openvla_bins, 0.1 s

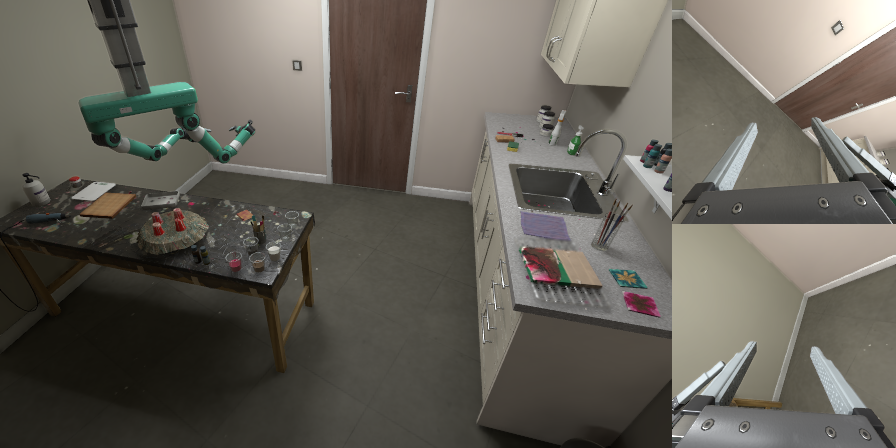R -685 -611 2524, -57 -9 82, 63 59 50, 80. L -882 -598 2510, 43 -15 89, 61 -67 -41, 80. Base. Camera 1225, -1 -81 -58

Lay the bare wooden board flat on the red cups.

128 128 128 128 128 128 254 128 128 128 128 128 128 255 131 134 131
